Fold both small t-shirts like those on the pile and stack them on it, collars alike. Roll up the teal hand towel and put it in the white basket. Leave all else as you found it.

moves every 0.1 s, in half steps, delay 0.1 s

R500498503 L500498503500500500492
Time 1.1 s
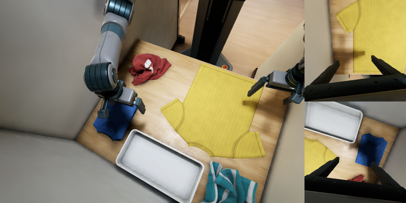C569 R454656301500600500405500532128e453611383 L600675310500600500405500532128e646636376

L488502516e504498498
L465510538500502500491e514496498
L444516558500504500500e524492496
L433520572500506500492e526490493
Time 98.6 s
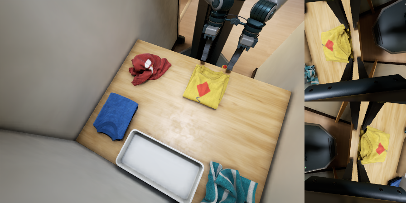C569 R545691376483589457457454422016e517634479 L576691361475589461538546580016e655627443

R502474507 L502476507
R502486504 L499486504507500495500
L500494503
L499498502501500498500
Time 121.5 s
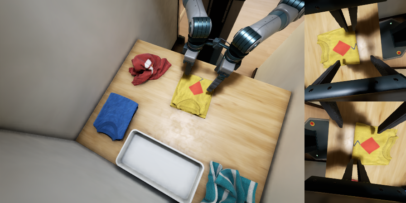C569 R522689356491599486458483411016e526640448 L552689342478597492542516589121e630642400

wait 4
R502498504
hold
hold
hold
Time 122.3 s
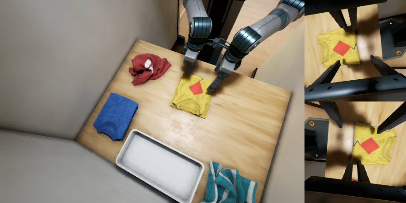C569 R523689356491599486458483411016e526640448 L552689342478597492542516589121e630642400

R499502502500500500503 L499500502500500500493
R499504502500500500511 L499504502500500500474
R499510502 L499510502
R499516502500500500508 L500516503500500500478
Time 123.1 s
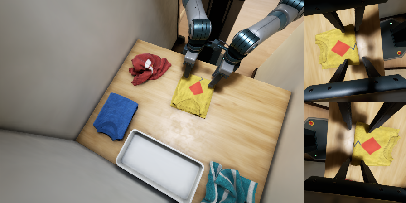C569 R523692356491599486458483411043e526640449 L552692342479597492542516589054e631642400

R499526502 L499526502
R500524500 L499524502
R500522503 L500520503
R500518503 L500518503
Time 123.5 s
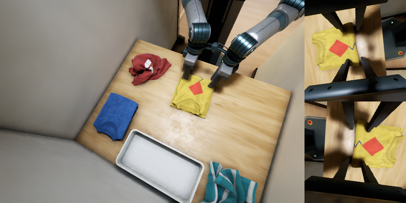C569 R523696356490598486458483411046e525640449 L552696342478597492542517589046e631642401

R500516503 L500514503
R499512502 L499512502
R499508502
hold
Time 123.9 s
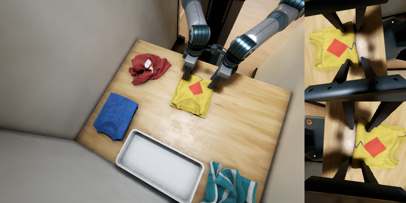C569 R523699356490598486458483411046e525640450 L552699342478597492542517589046e632642401

hold
hold
hold
R500500500500500500494 L500500503500500500494
hold
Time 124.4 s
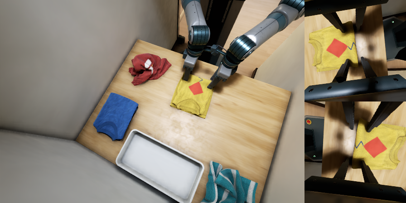C569 R523700356490598485458483411046e524640450 L552699342478597492542517589046e632642401

hold
hold
R500500503500500500494 L500500503500500500495
hold
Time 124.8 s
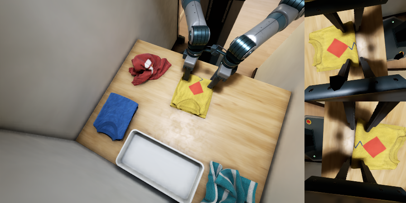C569 R523700356490598485458483411040e524640450 L552699342478597492542517589040e632642401

R500500503501500498494 L500500503501500498494
hold
L499500502500500500497
L499500502500500500500
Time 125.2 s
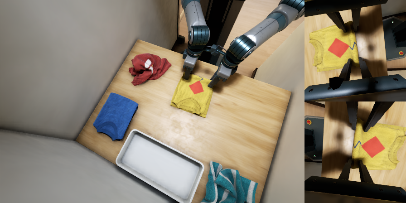C569 R523700356490598486458483411028e524640450 L552699342478597492542517589026e632642401

hold
hold
R500500503500500500494 L502500501500500500496
hold
hold
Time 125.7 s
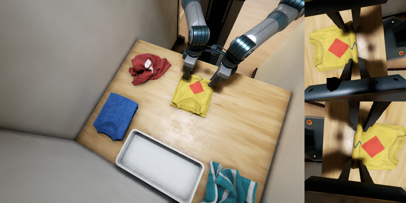C569 R523700356490599486458483411023e524640450 L552699342478597492542517589023e632642401

hold
R499502502500500500493 L499500502500500500493
hold
L499502502
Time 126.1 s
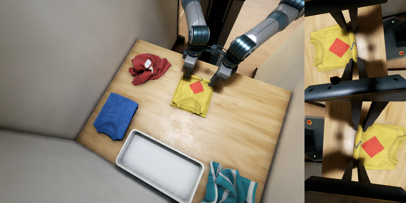C569 R523700356490599486458483411017e524640450 L552699342478597492542517589016e632642401

Le493500505
R499502502500500500494 L500502503500500500494
L500502503
hold
hold
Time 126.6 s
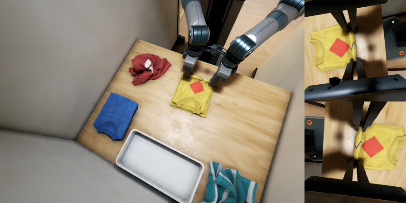C569 R523700356490599486458483411013e524640450 L552699342478597492542517589012e631642402

R499502502500500500495 L502502501501500498496
hold
hold
R500504500
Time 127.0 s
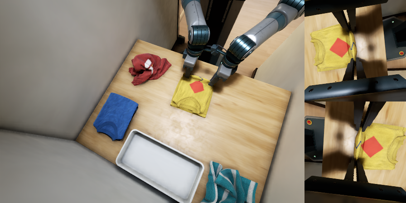C569 R523699356490599486458483411009e524640450 L552699342478597492542517589009e631642402

hold
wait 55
R498496499497500500500 L500496500497500500500
R497486498496500502500 L498486496496500502500
R495472493492502504500 L496474492492500504500
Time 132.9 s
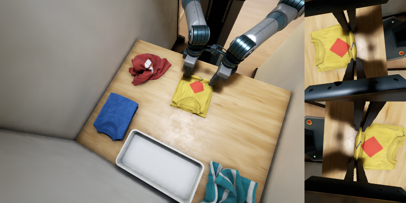C569 R523699356490598485458483411008e524640450 L552699342478597492542517589008e631642402

R493460489488502506500 L493460487488502506500
R491448485485504506500 L489448481484504508500
R490440484481504508500 L488440480481504508500
R489436481481504508500e510496513 L486436476481504508500
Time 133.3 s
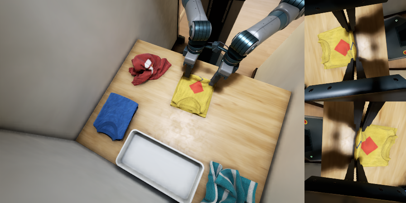C569 R522693354488597480457476413008e525640451 L551693340475596486543524587008e632641402

R489434481480504510500 L487432475481504508500
R487430477480504510500 L487430472480502510500
R486426476480502510500 L485428470480502510500e502500497
R484420472480502510500 L483422469479502511500e498500496
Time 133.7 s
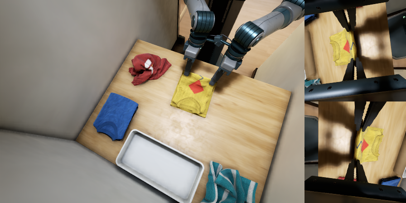C569 R520683351483594470457465417008e526639453 L549683336471593477543534584008e634641401

R483416469479502511500 L480414467479502511500
R480410464477502513500 L480408464477502513500
R480406461478502516500 L480404461476502514500
R476402459478502516500 L479404458476500514500
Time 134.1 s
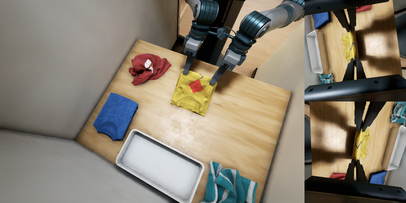C569 R517671345477589460459454421007e526639452 L546671331465588467541546579008e633641400

R478404457478500516500 L476404459478500516500
R476406456478500516500 L475408457478500516500e483502476
R475412455479500514500 L475410457479500514500e481502475
R476420456479502514500 L476420456480502512500e483500474
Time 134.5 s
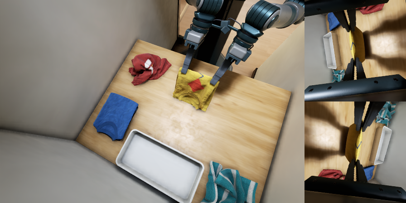C569 R514656339470582450463442427007e526640448 L542656324458580457537558572008e632641396

R473428456480502512500 L475428457483502512500e483500469
R471438459483502512500 L471438459483502512500
R463444463486502512500 L466444463483502512500
R453450469486504512500 L453448469486504512500
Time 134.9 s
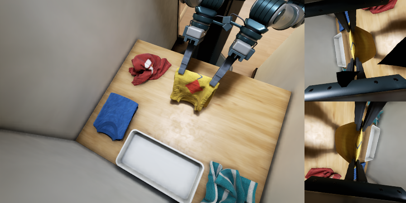C569 R510646332465574443466433434007e524641442 L538646317453573451534567566008e629641392

R441452474486504512500 L441452474486504512500
R428456482486506512500 L428454482487506513500
R417458486487506513500 L419458487487506513500
R412462489489506511500 L412462489489506511500
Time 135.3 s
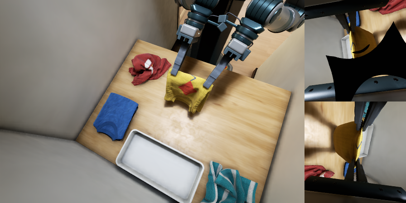C569 R501639327459568439469427439007e520641438 L530639313448566447531573561008e624641387

R408468491491506511500 L409468490490504510500e431498487
R406474490493506509500 L406474490493504509500e429496487
R412482489494506508500 L411482491494504508500e433496488
R434488494495504506500 L434488494495504506500e453496489
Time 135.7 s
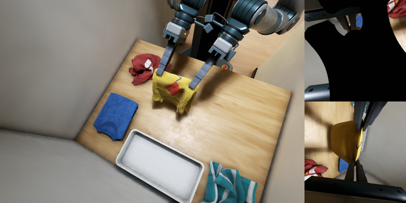C569 R489634326454563437471423443007e512642436 L518635311443562445529577557008e615641385

Le473498492
hold
R499496502
hold
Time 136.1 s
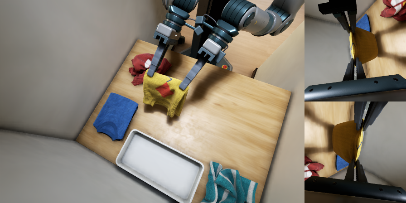C569 R481633325452561437472421445007e507643435 L509633310441559445528579555008e609641384

hold
hold
hold
hold
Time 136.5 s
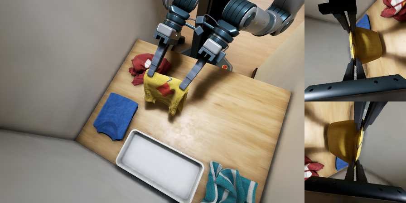C569 R481633325452561437472421445007e506643435 L509633310441559445528579555008e609641384

hold
hold
hold
hold
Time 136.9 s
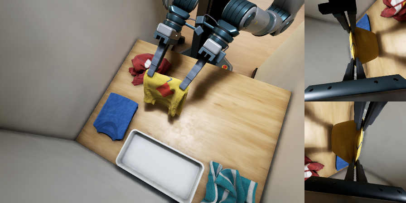C569 R481633325452561437472421445007e506643435 L509633310441559445528579555008e609641384

hold
hold
hold
hold
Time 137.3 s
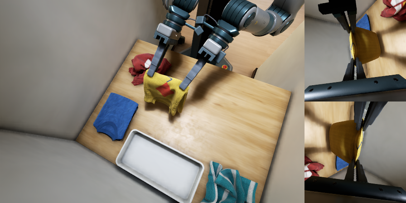C569 R481633325452561437472421445007e506643435 L509633310441559445528579555008e609641384

hold
hold
hold
hold
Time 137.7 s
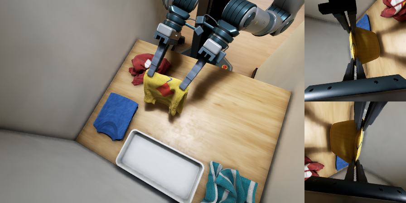C569 R481633325452561437472421445007e507643435 L509633310441559445528579555008e609641384

hold
hold
hold
hold
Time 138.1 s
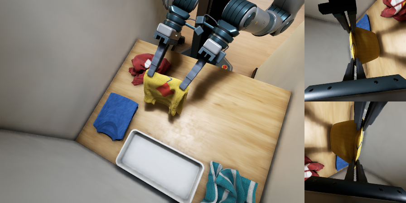C569 R481633325452561437472421445007e507643435 L509633310441559445528579555008e609641384

hold
hold
hold
hold
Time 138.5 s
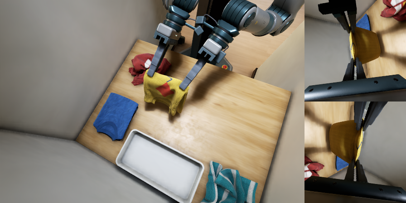C569 R481633325452561437472421445007e506643435 L509633310441559445528579555008e609641384

R500498497500500500500 L500496497
R496496492501500498500 L496496492503502500500
R491494483504500498500 L491494483504502498500
R483494474 L484492472506502499500
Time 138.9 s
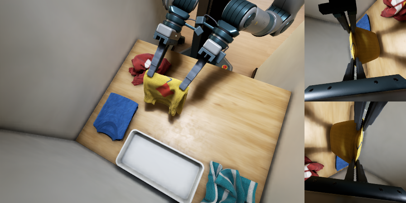C569 R481633324452561437472421445007e506643434 L509633310441559445528579555008e609641383

R476492463507500498500 L477490462507502498500
R471490452508500496500 L473490453508502499500
R468488447511502496500 L468488447510504497500
R464486439511502496500 L463488440512504497500e451472433
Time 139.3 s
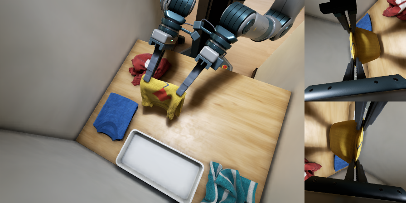C569 R477632318453564440470424442007e504642427 L505632303441562448530576558008e605639376

R459486435511502496500 L461486434512504497500
R457486431511500496500 L457486431512504497500
R454486429511500496500 L454484429512504497500
R454484429509500495500 L454484429512504497500
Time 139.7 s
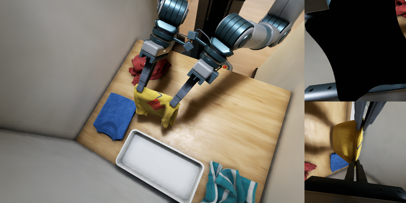C569 R471631309454568444468428438007e501639412 L500631294441566453532572561008e597634366

R454486429509500495500 L454484429511502499500
R454486429509500495500 L456486430511502499500
R455488434508500496500e474464419 L457486435510502500500e450452441
R457488438508500496500 L460488438508502499500e454454446
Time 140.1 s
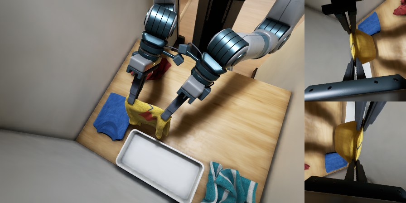C569 R463629296456573448466433434007e496634399 L492629282441570460534567566008e590628354

R461490446 L461490446
R464490452504500498500 L463492453504502501500
R462494460 L462494460
R459496468 L460496466
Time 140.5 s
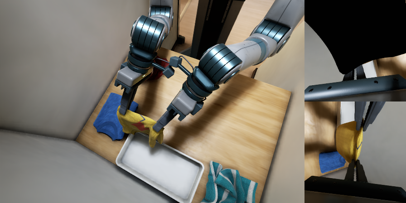C569 R458628288457575450465435432007e492629389 L486628274441571463535565568008e583621347

R452498477499502502500 L453498476500500503500
R442498483 L442498483
R430500489498502503500 L432500490499502504500
R422502492 L424500494
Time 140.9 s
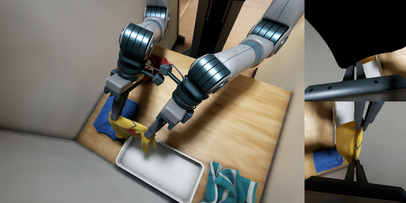C569 R449628283456575451465436432007e488627385 L478628269440571464535564568008e578617343

R416502497498502503500 L416502497498502503500
R409502503499502504500 L410502501498502503500e454456481
R407502506498502506500 L407502506496502505500e456452475
R407504508 L410502508e465448467
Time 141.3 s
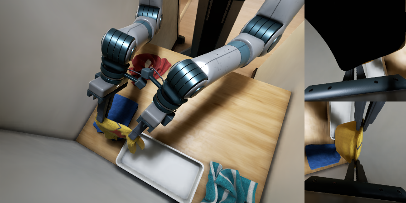C569 R436629283455575451465435433007e481625386 L464629268438570464535565567008e571611342

R431502507498502503500 L434502507e475458473
hold
hold
hold
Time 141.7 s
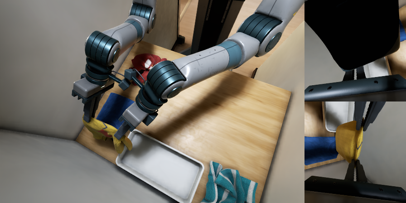C569 R426630283454574451466434434007e474624387 L454630268438569463534566566008e566605338

hold
hold
hold
hold
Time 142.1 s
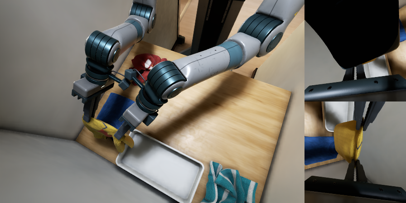C569 R426630283453573451466433434007e474624387 L454630268437569463534567567008e566605338

L503496502
R504496501
hold
hold
